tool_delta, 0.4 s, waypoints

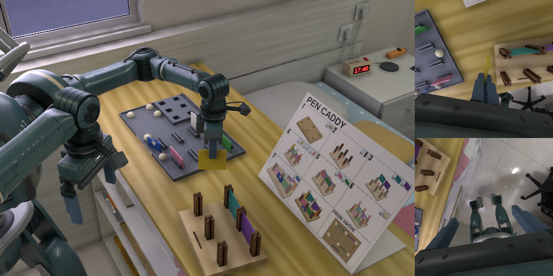R -217 648 663, 0 100 0, -37 0 -93, 110. L 20 814 1006, 0 100 0, -1 0 -100, 3. Base. Camera 980, 0 60 80, 100 -1 0

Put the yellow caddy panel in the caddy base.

R500500500 L502566490499500461497 B500500500
